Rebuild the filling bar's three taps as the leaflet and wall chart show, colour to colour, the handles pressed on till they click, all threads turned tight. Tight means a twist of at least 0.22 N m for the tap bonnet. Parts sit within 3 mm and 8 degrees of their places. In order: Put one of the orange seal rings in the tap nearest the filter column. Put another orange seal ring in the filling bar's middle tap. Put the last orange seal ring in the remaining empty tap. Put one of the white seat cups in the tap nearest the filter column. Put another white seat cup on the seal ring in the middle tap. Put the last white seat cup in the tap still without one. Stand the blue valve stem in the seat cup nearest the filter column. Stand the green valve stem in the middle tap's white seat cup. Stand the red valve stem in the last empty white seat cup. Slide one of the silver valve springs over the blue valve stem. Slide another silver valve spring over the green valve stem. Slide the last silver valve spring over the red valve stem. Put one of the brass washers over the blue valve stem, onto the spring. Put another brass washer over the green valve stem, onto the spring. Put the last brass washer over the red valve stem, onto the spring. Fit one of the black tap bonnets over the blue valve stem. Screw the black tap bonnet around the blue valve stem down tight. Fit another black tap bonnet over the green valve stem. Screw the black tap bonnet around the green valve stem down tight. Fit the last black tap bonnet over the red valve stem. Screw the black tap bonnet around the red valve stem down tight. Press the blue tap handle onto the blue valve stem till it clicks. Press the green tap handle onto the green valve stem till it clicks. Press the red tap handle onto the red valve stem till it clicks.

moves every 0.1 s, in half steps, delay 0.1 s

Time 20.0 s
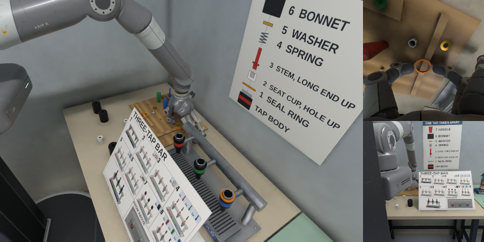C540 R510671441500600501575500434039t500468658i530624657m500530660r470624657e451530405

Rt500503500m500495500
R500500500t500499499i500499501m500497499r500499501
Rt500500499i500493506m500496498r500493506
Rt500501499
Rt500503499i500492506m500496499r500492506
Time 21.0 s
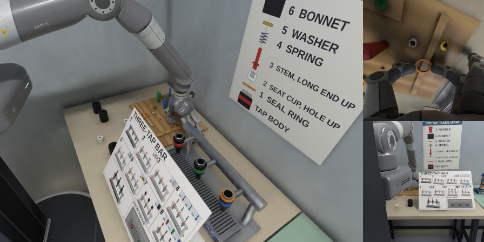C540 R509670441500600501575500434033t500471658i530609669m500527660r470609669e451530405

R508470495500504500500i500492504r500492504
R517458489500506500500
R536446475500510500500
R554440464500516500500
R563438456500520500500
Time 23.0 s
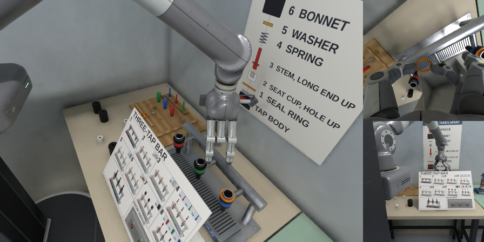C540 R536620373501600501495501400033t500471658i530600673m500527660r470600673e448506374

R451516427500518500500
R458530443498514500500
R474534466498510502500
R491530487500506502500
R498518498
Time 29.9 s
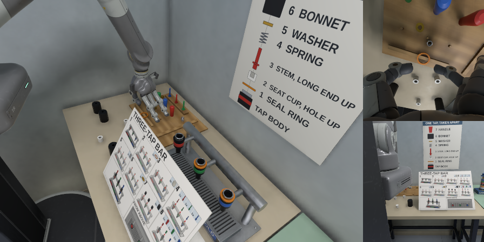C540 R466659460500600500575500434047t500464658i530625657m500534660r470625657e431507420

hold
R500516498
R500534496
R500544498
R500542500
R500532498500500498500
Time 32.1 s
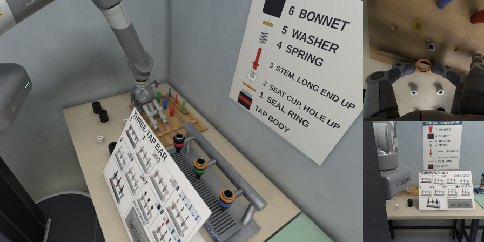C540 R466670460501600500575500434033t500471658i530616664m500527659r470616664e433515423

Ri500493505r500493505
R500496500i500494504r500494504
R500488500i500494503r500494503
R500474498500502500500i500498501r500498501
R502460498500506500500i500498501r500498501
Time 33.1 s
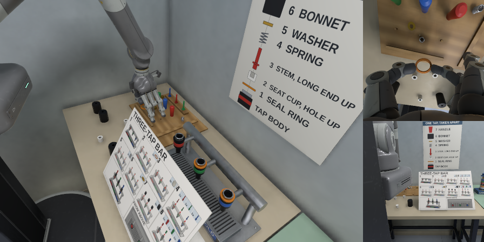C540 R469652455501600500567499425033t500471658i530602673m500527660r470602673e429501415

R538432433500530502500
R541440427500532502500
R545446423498534500500i500499501r500499500
R545452423498534500500
R545456421500534500500
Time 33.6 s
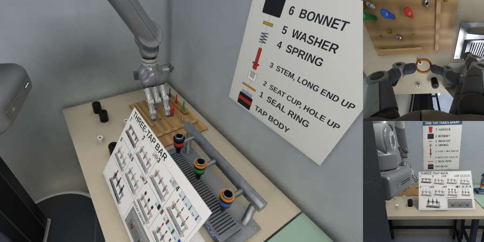C540 R479633436501600500541500409033t500471658i530602673m500527660r470600674e425488402

R547462419500534500500e503484456
R548468414498534500500
R550472414498532502500
R550478414500532500500
R552484410500530500500
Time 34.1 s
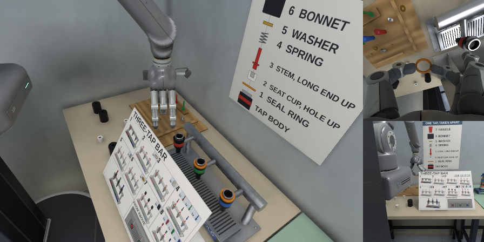C540 R492623413500600500510499400033t500471658i530600674m500527660r470599674e426484391

R550492410500528500500
R548504414500524500500
R543518423498518500500
R532526444498514498500
R518528471500510498500
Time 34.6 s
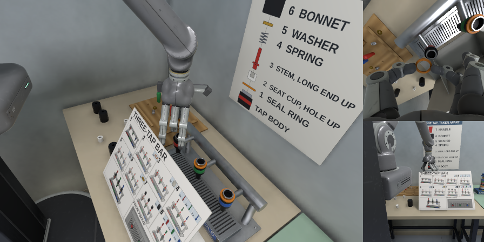C540 R506622389500600499485499401033t500471658i530600674m500527660r470599674e432488383

R507522487
hold
hold
hold
hold
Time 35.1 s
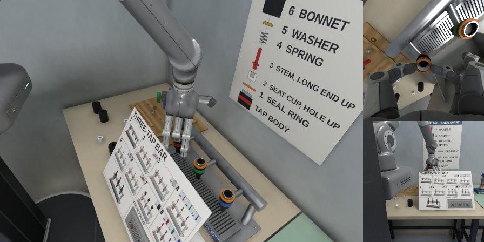C540 R509627385500600499480500402033t500471658i530600674m500527660r470599674e436491382

hold
R498510500498500500500
R496518500
R496520500
R498520500
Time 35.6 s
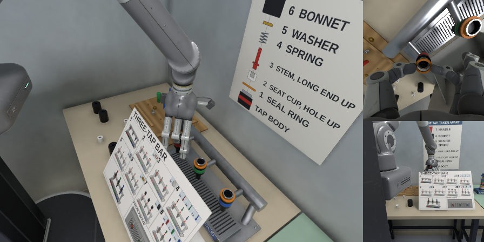C540 R508630385500600498480499402033t500471658i530600674m500527660r470599674e436492383

R500518500
R500516500
R500510500
hold
hold
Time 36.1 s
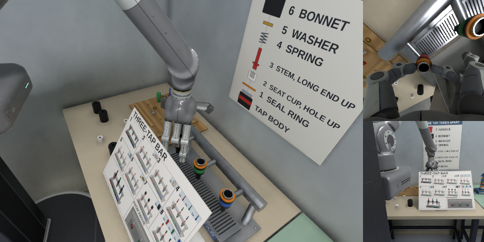C540 R508634385500600498480499402033t500471658i530600674m500527660r470599674e438494383

Rt500502499m500497500
Rt500501500m500499500
Rt500499500m500501500
Rt500497500m500502500
Rt500496500m500504500
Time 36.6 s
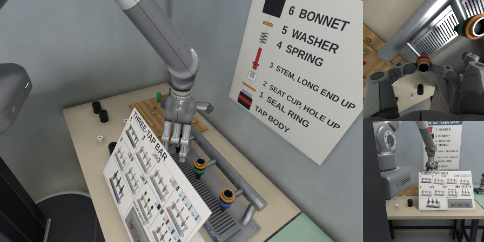C540 R508633385500600498480499402033t500471658i530600674m500527660r470599674e438494383

Rt500493500i500510494m500506500r500510494
Ri500516490r500518489
Ri500516489r500519488
Ri500514490r500515490
Ri500510492m500501500r500509493
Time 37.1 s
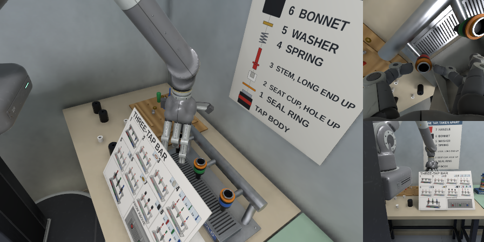C540 R508633385500600498480499402046t500464658i530615665m500533660r470617663e438494383

R500496500i500507494r500505496
R500482504
R501466510i500503497
R504454522i500504496r500500499
R504450532e478480507
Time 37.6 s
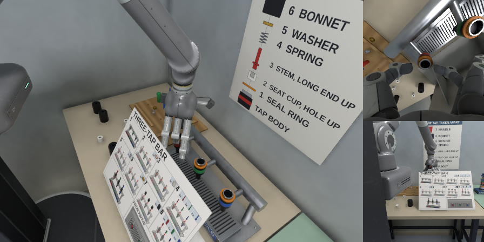C540 R508628387501600498480499402047t500464658i530621660m500534660r470624657e436492384

R504458530i500505496r500501499e482484505
R502472522r500503497e488490507
R503486510i500503497r500503497e494496504
Rr500505496
R500502500500500500500r500503497
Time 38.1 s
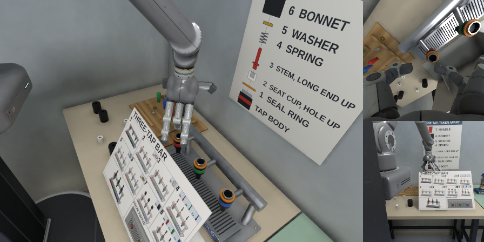C540 R509620393501600498480499402047t500464658i530625657m500534660r470620661e432488385

hold
Rr500504496
Rt500494507m500507507
Rt500476518m500524517r500505496
Rt500458519m500543518r500505496
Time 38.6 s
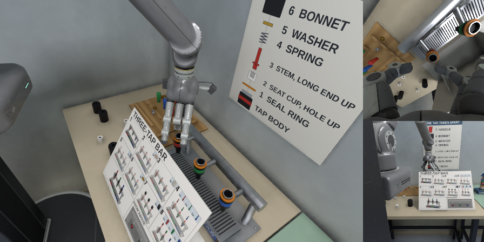C540 R509620393501600498480499402055t500461662i530625657m500538664r470621660e432488385

Rt500453511m500546510
Rm500531502r500501499
Rt500483498m500515498r500501499
Rt500493498m500504499
hold
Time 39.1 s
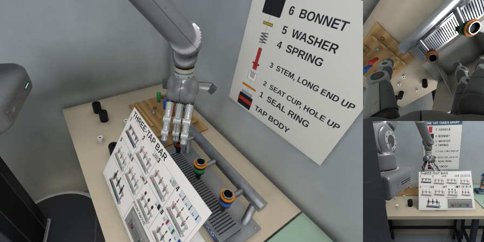C540 R509620393501600498480499402152t500410677i530625657m500590678r470623658e432488385

R498500502t500502499m500495500
R495498520t500511500m500488500
R491498543500498500500t500511500m500488500
R481506567498494500500t500510500m500489500
R470516584498492500500t500508500m500489500
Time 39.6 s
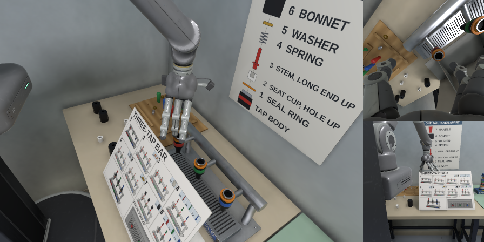C540 R507620399501600498481498402136t500419676i530625656m500578678r470623658e431488388

R458528589498490500500t500507500m500488500
R450538586498490500500t500506499m500489500
R439546576498488500500t500506499m500489500
R432548567498488500500t500507499m500488500e488506535
R424554555498488500500t500508500m500488500
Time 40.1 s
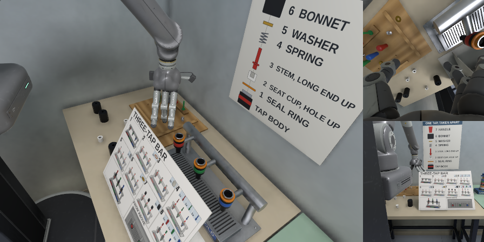C540 R493630422501600496492496400109t500429676i530625656m500561678r470623658e428490400

R419556544498488500500t500509500m500488500
R416560534500488500500t500509500m500488500
R418560526500488500500t500510500m500488500
R423562515498490502500t500510500m500488500
R431560511498494502500t500510500m500488500
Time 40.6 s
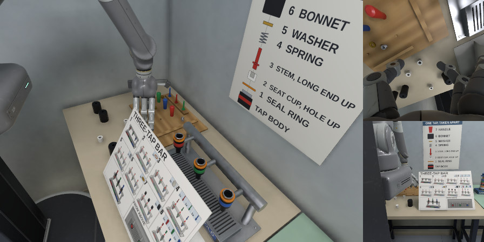C540 R471646432501600494503494400079t500441676i530625656m500543678r470623658e425493410

R452550505500496500500t500509500m500488500
R476534502t500511500m500495500
R490516499500498500500t500512500m500495500
R498506500t500512500m500496500
Rt500512500
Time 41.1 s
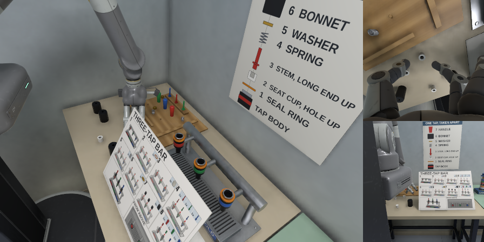C540 R462657433501600494506494400052t500455676i530625656m500531678r470623658e425498417

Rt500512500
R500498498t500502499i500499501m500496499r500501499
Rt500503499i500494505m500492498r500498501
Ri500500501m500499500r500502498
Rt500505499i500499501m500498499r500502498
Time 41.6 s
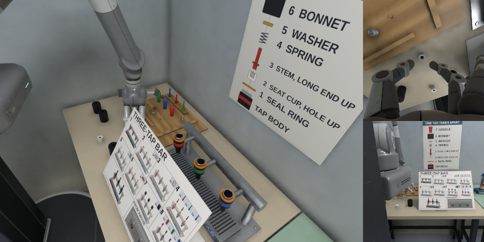C540 R462656433501600494506494400035t500465675i530622659m500523677r470620661e425498417

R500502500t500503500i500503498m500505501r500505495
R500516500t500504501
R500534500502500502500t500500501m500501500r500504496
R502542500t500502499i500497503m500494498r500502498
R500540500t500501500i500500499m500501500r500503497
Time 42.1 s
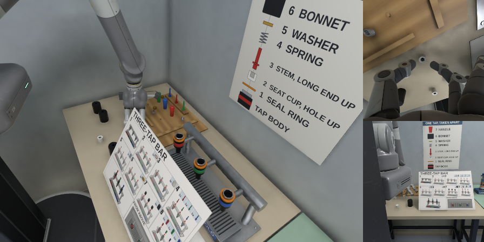C540 R462662433500600494506494400035t500469676i530625657m500526678r470620661e427501418

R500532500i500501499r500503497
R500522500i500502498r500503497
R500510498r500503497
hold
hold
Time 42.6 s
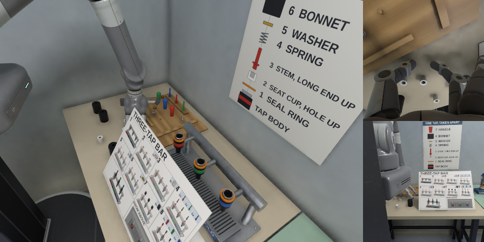C540 R462668433500600495506495400035t500470676i530625657m500527678r470616664e431507420

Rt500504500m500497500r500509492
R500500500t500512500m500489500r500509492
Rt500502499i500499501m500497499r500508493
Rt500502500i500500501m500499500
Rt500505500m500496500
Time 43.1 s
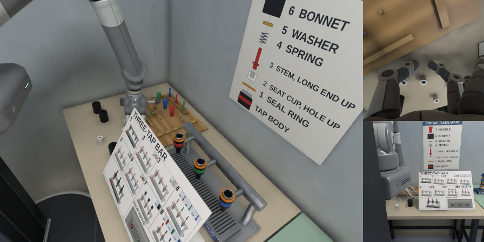C540 R462668434500600495506495400023t500476675i530625657m500521677r470620661e431507420

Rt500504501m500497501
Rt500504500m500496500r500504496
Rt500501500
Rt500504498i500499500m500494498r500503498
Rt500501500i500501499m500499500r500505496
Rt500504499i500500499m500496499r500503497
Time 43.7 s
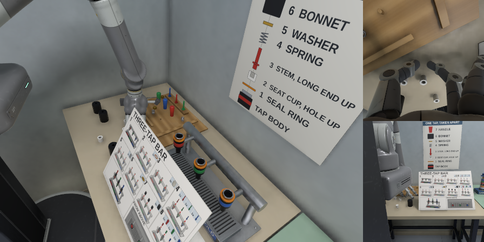C540 R462668433500600495506495400015t500479676i530623659m500518677r470620661e431507420

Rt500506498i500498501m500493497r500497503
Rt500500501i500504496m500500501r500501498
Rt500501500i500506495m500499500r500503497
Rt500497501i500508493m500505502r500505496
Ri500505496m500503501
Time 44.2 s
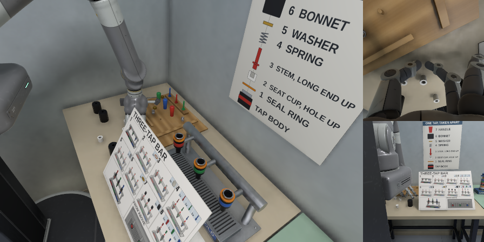C540 R462668433500600495506495400008t500483675i530619662m500514677r470622659e431507420

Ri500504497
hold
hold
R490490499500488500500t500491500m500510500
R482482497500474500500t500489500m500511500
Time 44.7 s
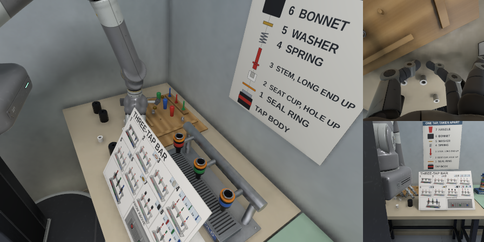C540 R462668433500600495506495400012t500481675i530624658m500516678r470625657e431507420

R480480497500468500500
R480482497500468500500
R484484499500468500500
R484486499500466500500
R484486497500466500500
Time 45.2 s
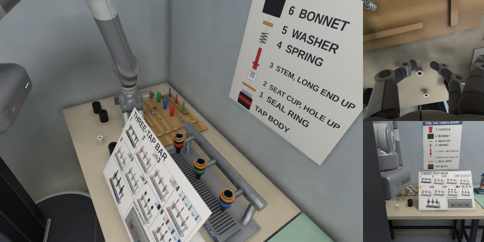C540 R457663433502600495535495406033t500471675i530624658m500527678r470625657e427501418

R484486497500466500500
R484488499500466500500
R482488497500468500500
R480486497500468500500e495484486
R478486498500468500500
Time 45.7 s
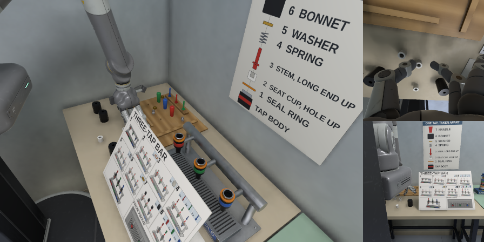C540 R452659432504600496563495423034t500470675i530624658m500527678r470625657e425497416

R480488497500470500500
R478492498498474502500
R486496497
R496498498500498500500
hold
